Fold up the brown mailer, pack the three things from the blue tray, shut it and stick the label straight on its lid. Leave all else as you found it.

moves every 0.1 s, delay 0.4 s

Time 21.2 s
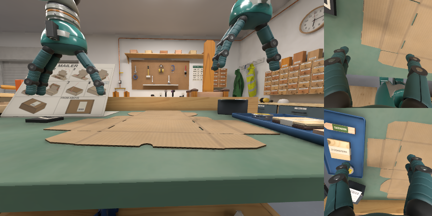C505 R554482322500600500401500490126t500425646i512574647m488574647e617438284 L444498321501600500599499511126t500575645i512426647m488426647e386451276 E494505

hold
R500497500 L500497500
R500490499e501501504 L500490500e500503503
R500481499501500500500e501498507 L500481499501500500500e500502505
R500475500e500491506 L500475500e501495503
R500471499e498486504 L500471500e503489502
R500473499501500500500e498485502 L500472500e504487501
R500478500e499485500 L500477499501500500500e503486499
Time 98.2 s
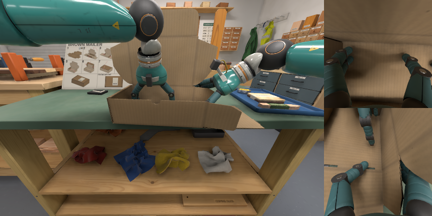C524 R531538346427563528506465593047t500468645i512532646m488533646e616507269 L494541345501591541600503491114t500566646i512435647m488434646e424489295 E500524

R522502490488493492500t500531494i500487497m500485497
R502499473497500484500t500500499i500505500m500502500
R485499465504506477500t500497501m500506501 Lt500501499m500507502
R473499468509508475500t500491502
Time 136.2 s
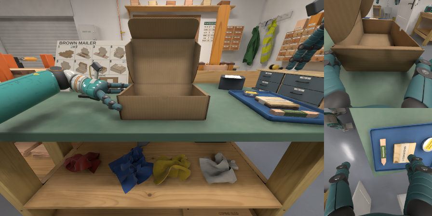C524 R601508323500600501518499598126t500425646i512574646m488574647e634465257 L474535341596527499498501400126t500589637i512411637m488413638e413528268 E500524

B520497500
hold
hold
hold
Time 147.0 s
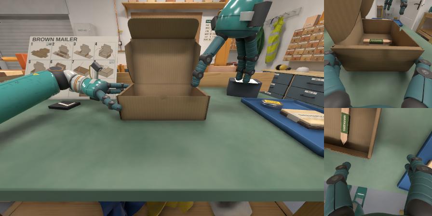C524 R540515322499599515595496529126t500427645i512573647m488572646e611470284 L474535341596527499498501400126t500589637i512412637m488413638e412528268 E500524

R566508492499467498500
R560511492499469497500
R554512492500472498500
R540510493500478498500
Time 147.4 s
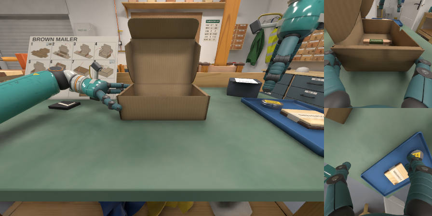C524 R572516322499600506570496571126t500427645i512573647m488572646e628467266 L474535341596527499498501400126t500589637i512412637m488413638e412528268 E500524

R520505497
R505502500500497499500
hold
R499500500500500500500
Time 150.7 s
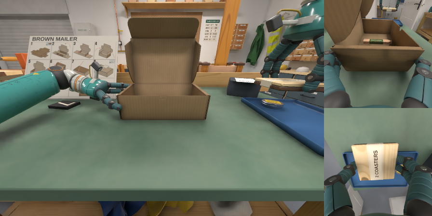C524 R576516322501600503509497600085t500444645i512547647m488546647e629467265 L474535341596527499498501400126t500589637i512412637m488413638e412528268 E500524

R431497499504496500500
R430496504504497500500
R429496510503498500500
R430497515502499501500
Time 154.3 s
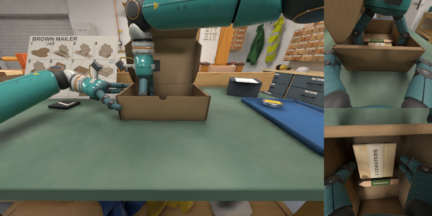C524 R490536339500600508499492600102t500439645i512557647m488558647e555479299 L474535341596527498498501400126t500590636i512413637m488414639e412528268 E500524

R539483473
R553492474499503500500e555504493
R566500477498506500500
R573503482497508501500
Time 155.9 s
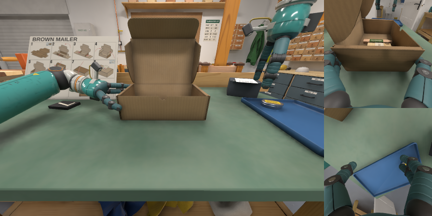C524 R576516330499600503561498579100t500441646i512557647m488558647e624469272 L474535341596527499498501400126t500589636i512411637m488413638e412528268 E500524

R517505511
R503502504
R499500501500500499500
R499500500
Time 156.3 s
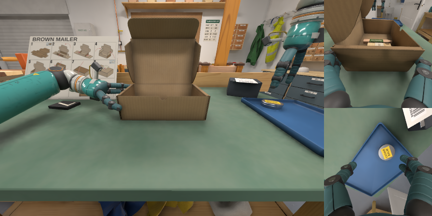C524 R600520342502600501584497554100t500441646i512557647m488558647e624470271 L474535341596527499498501400126t500589636i512411637m488413638e412528268 E500524

hold
hold
R500515501500496500500t500503500i500497500m500497500
R500529502500492500500t500511500i500489500m500489500
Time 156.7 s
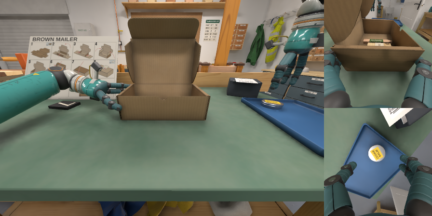C524 R604522345504600502587496549100t500441646i512557647m488558647e623471273 L474535341596527499498501400126t500589636i512411637m488413638e413528268 E500524

R500534501500493500500t500511500i500488500m500489500
R500529501t500509500i500488500m500489500
R499525500t500506500i500488500m500488500
R500520500t500504500i500488500m500488500
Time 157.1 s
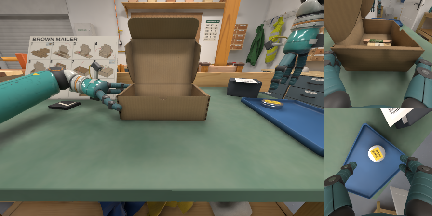C524 R604524345504600502586496551099t500441646i512557647m488558647e623472273 L474535341596527499498501400126t500589636i512411637m488413638e413528268 E500524

R500511500t500505500i500488500m500488500
Rt500507500i500495500m500495500
Rt500509500i500496500m500495500
Ri500499500m500499500
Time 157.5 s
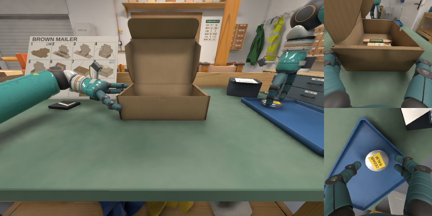C524 R604537345504600502583496556075t500452646i512544647m488545647e623477272 L474535341596527499498501400126t500589636i512411637m488413638e412528268 E500524

Rt500503499i500495499m500495499
Rt500507498i500490498m500491498
Rt500513497i500485497m500486497
Rt500514498m500488498
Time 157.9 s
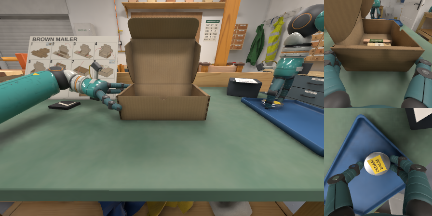C524 R604540345504600502583496556058t500459646i512534647m488535647e623478272 L474535341596527499498501400126t500589636i512411637m488413638e413528268 E500524

R500498500t500516497i500487497m500488498
R500490500
R500479500
R501466500i500487498
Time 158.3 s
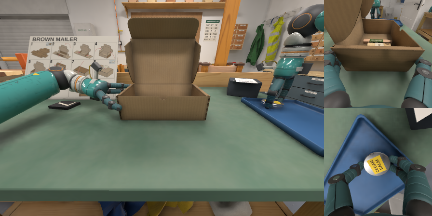C524 R604540345504600502583496556053t500461645i512531646m488531646e623478272 L474535341596527499498501400126t500589636i512411637m488413638e412528268 E500524

R500457499500499500500
R487460491500495501500
R470469481500490501500
R453481471499483501500
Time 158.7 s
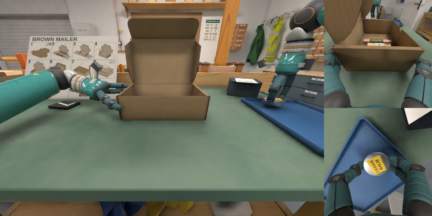C524 R604535345504600502583496556052t500462645i512531646m488531646e623477272 L474535341596527499498501400126t500589636i512411637m488413638e412528268 E500524

R442490466499477502500e503494496
R438495468500476502500
R438496473500477501500
R437498478501479500500
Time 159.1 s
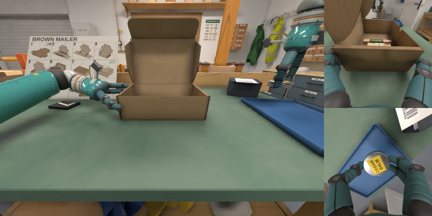C524 R598519342503600503578496562052t500462645i512531647m488531646e624470271 L474535341596527499498501400126t500589636i512411637m488413638e412528268 E500524

R437499481502479499500
R435499485502479499500
R434498490503479499500
R435497500504479499500
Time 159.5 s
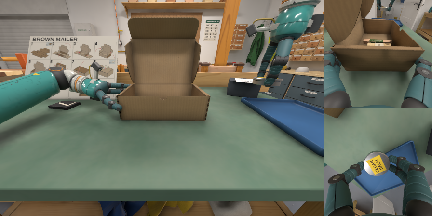C524 R572516328500600504553497585052t500462645i512531647m488531646e623469273 L474535341596527499498501400126t500589636i512411637m488413638e412528268 E500524

R439497512505480499500
R452500529504484499500
R464505541503488499500
R480516538501494500500
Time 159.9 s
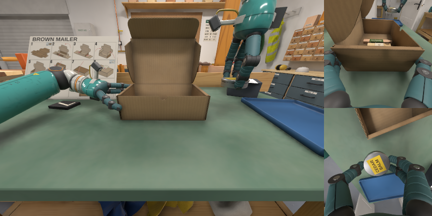C524 R545515322500600508525493597052t500462645i512531647m488531646e610471284 L474535341596527499498501400126t500589636i512411637m488413638e412528268 E500524

R492527527
R499535514498500501500
R501536505497500500500
R501532501497500500500
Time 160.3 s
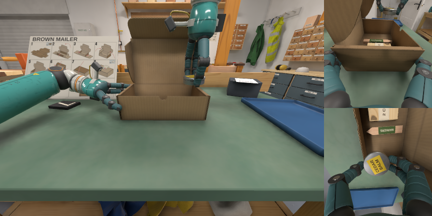C524 R523516332500599513500487599052t500462645i512531647m488531646e590472295 L474535341596527499498501400126t500589636i512411637m488413638e413528268 E500524

R501526500
R501520500
R500516500
R500510499
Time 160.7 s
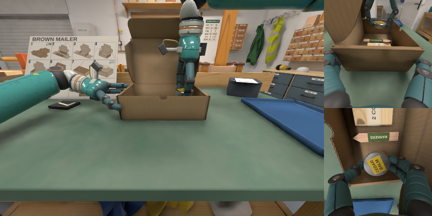C524 R521529340500600510498490599052t500462645i512531647m488531646e585478296 L474535341596527499498501400126t500589636i512411637m488413638e412528268 E500524

hold
hold
hold
Rt500508499i500493498m500495499
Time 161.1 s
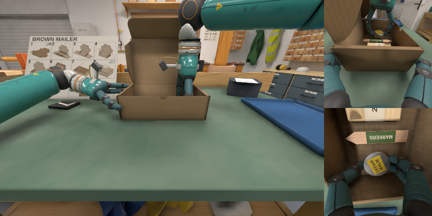C524 R521538340500600509498491600052t500462645i512531647m488531646e585483296 L474535341596527499498501400126t500589636i512411637m488413638e412528268 E500524

Rt500501500i500499500m500499500
Rt500498500i500502500m500501500
Rt500497500i500503500m500503500
Rt500497500i500504500m500504500
Rt500493500i500511500m500511500
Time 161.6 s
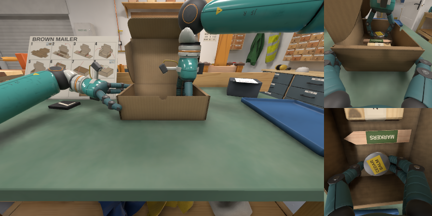C524 R521539339500600509498491600052t500462645i512531647m488531646e585484296 L474535341596527499498501400126t500589636i512411637m488413638e412528268 E500524

Rt500487500i500514500m500514500
Rt500486500
R500500500t500488500
hold
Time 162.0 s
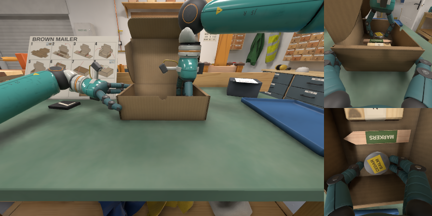C524 R521539339500600509498491600058t500459645i512534647m488534646e585484296 L474535341596527499498501400126t500589636i512411637m488413638e413528268 E500524

R500493500
R500481501t500499500
R499467498501500500500
R497457492502500500500t500505500
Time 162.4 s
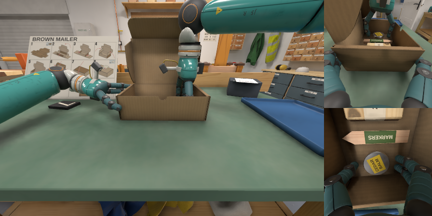C524 R521539340500600509498491600084t500445645i512547647m488546646e585483296 L474535341596527498498501400126t500589636i512411637m488413638e413528268 E500524

R491453484505500501500t500508500 Lt500487507m500509504
R484456473508501503500t500508500
R478461466511501505500
R475462466513501507500
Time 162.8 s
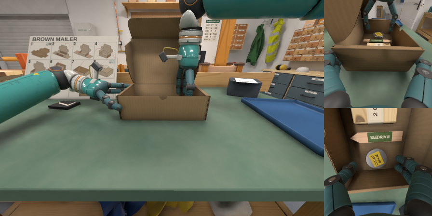C524 R521529339500600510498490599088t500443645i512547647m488547646e585480296 L474535341596527498498501400126t500589636i512411637m488413638e413527268 E500524

R475458472514501508500
R476452480514501508500
R477449491512502507500
R478451502509502506500
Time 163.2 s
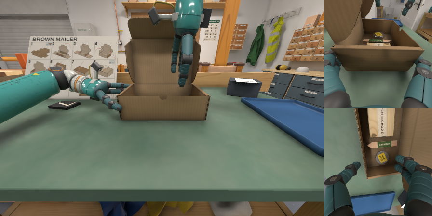C524 R513511328494597524500476597080t500450645i512547647m488547646e587471296 L474535341596527499498501400126t500589637i512411637m488413638e412528268 E500524

R479457516507501505500
R479464532505501505500
R480472541504501504500
R482477542503500503500
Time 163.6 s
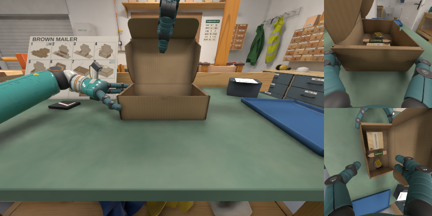C524 R503490321484589542506458591079t500451645i512547647m488547646e584462297 L474535341596527499498501400126t500589637i512411637m488413638e412528268 E500524

R487484532502500502500
R494493516
R499499504
hold
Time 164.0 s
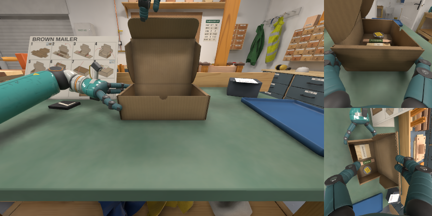C524 R494475335480585548510453588079t500451645i512547647m488547646e575454297 L474535341596527499498501400126t500589637i512411637m488413638e412528268 E500524

hold
R500505511498499500500
R501510522495498499500
R501516527491498498500
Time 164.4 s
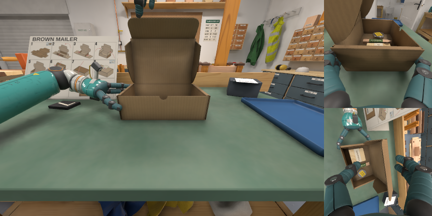C524 R491472341479584549511452587079t500451645i512547647m488547646e571452298 L474535341596527499498501400126t500589637i512411637m488413638e412528268 E500524

R501520525488497498500
R501524519484496497500
R502527512481496496500 Lt500488506m500510505
R501524498481496495500
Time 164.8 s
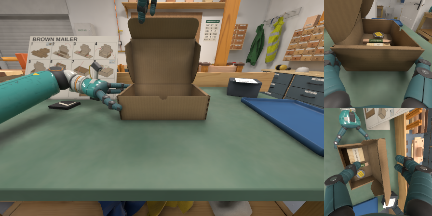C524 R492475347479587544509456590079t500451645i512547647m488547646e569453298 L474535341596527499498501400126t500589637i512411637m488413638e412528268 E500524

R501519484484497495500
R501511470489498495500
R501506462493499495500
R501505459495500495500e514496500
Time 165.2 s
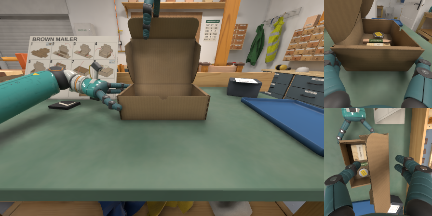C524 R492486353482596520502480598079t500451645i512547647m488547646e560455299 L474535341596527499498501400126t500589637i512411637m488413638e412528268 E500524

R500510460496500494500e513490499
R500512464494500493500i500498500e505490499
R499513470490500493500m500497500e496493499
R499510481484500495500i500497500e488496499
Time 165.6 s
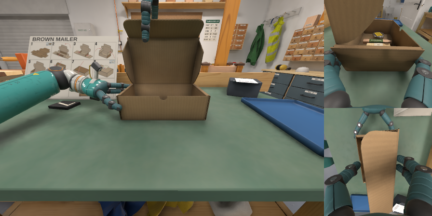C524 R492491340489599505499495600081t500451645i512549647m488549646e558457299 L474535341596527499498501400126t500589637i512411637m488413638e412528268 E500524

R499510491481499497500i500496500m500496501e482499499
R500513502485499499500e482505500
R500515509493500500500e487508501
R500518509504500500500i500498500m500498500e501506501
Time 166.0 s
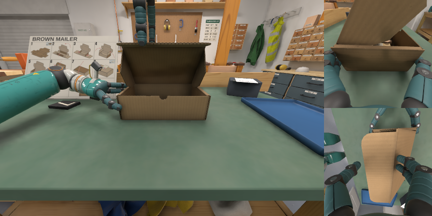C524 R493495327498600497499503600082t500451645i512550647m488550646e560453299 L474535341596527499498502400126t500589636i512411637m488413638e412528268 E500524

R500518507513500500500i500499500m500499500
R500515507516500500500
R500517509514500500500
R500518513509500500500i500501500m500501500
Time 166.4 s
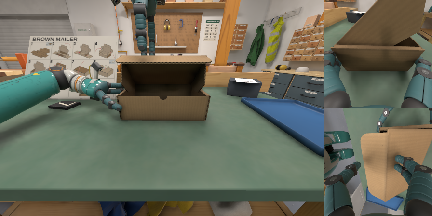C524 R493501326500597477498523597078t500451645i512546647m488546647e554455298 L474535341596527499498501400126t500589636i512411637m488413638e413528268 E500524

R500518517504501501500
R500517519500501501500t500504500m500502500
R500515517498500500500t500506501i500501500
R500515510502500500500t500507501i500501500
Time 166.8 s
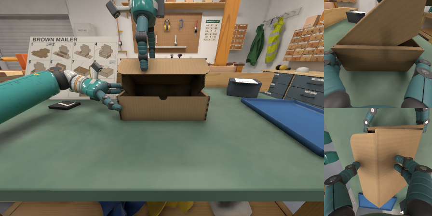C524 R492508330500600498498502600080t500449645i512546646m488546647e559456299 L474535341596527499498501400126t500589637i512411637m488413638e413528268 E500524

R500516501509500500500t500508501
R501517496515501500500t500509500
R501517495516501500500t500510500
R501511497511500500500t500510500i500500501
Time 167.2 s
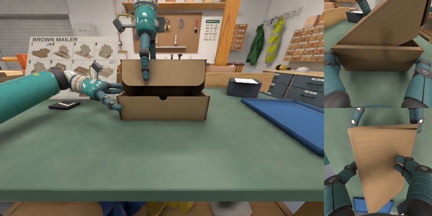C524 R492514337500600499498501600084t500446645i512547646m488547647e557459299 L474535341596527499498501400126t500589637i512411637m488413638e413528268 E500524

hold
Rt500508500
R501502502499501500500t500508500
Rt500504500i500497500m500497500
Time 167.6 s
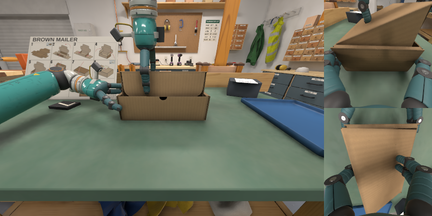C524 R492520335500598520498480598082t500449645i512549646m488549646e562460300 L474535341596527499498501400126t500589637i512411637m488413638e413528268 E500524

Rt500506500i500495500m500495500
R501501502498501500500t500504500i500496500m500496500
R500498499493501500500t500502500i500499500m500499500
R500495496488500500500t500499500i500502500m500502500
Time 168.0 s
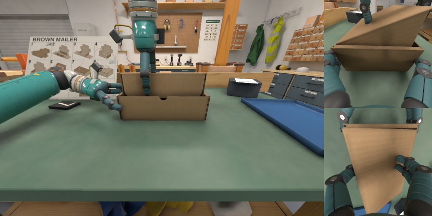C524 R492520335499598522498478598080t500452645i512549647m488549646e564460299 L474535341596527499498501400126t500589637i512411637m488413638e413528268 E500524

R501494495484500500500t500499500i500502500m500502500
R500494493481500499500
R500495491481500499500t500502500i500497501
R500498488482500500500m500495501
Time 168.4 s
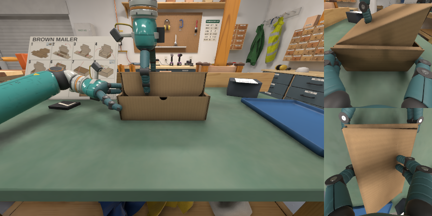C524 R492519335500599516498484599083t500451645i512550646m488550646e563460299 L474535341596527499498501400126t500589637i512411637m488413638e413528268 E500524

R500503487487500500500i500493501m500493501
R500508486492500500500i500492501
R500511488498500500500i500492501m500493501
R500511491501500500500i500494501m500494501
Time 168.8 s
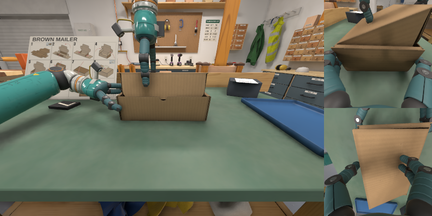C524 R493517332500600496498504600090t500450645i512557646m488556646e558460299 L474535341596527498498501400126t500589636i512412637m488413638e413528268 E500524

R500510494i500495501
R500508497
hold
Ri500499500m500499500
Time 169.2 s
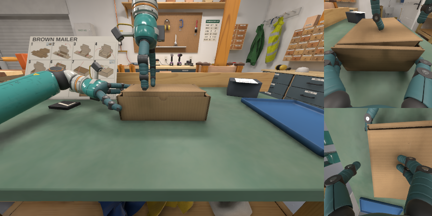C524 R493519327500599486498514599084t500450645i512551647m488551646e558463300 L474535341596527498498501400126t500589636i512412637m488413638e413528268 E500524

hold
R500503500i500499500m500500501
Ri500501500
R500501499500503500500t500504500i500495500m500495500 Lt500491505i500506503m500507504
R500494498503515498500t500512500i500488500m500488500 Lt500497501i500502501m500502501
R501484497507530497500m500489500 Lt500501499i500499499m500499499
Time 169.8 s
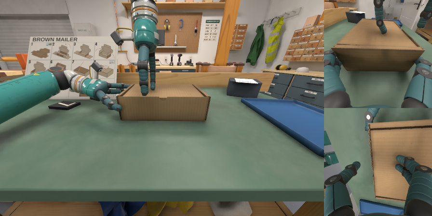C524 R493521326500599487498513599082t500450645i512549647m488549647e559464300 L474535341596527498498501400126t500589636i512412637m488414638e413528268 E500524

R503475497511540497500t500509500i500488500m500488500 Lt500502498i500498498m500498498
R509475495514545497500t500509500i500495500m500490500 L498500499t500503498i500496498m500497498
R524479492516548500500t500504500i500495500m500495500 L489499499500499500500t500504497i500495497m500495497
R541484488518548503500t500505500i500495500m500495500 L480498498499498500500t500505496i500494497m500493496
